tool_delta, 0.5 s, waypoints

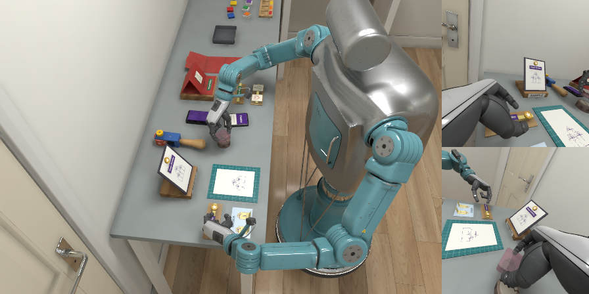R -49 1072 903, 18 96 -23, -79 0 -61, 27, tips 15 17 124, 15 72 125, 6 45 63. L -61 1098 583, 9 57 82, 99 2 -12, 19, tips 15 -23 125, 15 -70 126, 6 -43 74. Base. Camera 1157, -4 78 62, 100 5 0

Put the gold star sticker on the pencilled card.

R500500500500500500485t501517497i502484496m500500500 L496475499497500499500t500500500i500500500m500500500 B500500500
